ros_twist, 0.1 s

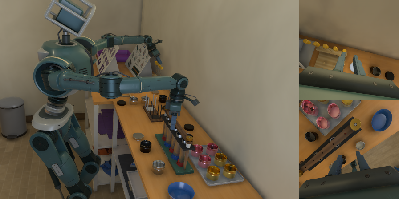R 589 -225 224, 1 0 -100, -11 -99 0, 42. L 503 720 231, 52 23 -82, 38 -93 -2, 25. Base. Camera 488 -1310 830, -1 91 -41, 99 6 9

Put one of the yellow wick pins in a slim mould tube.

right_twist: {linear: {x: 0.000, y: 0.000, z: 0.000}, angular: {x: 0.00, y: 0.00, z: 0.00}}
right_gripper: {position: 0.042}
left_twist: {linear: {x: 0.000, y: 0.000, z: 0.000}, angular: {x: 0.00, y: 0.00, z: 0.00}}
left_gripper: {position: 0.025}
cmd_vel: {linear: {x: -0.028, y: 0.081}, angular: {z: -0.07}}
